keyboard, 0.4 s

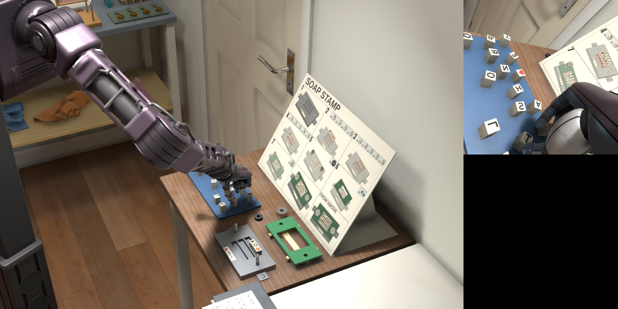R -23 1091 1390, 1 100 2, 55 -2 83, 11, tips 13 22 105, 12 56 105, 5 37 62, -8 34 55, -18 33 50. Base. Camera 1140, -1 57 82, 100 3 0

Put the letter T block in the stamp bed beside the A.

> f15 q1 x1
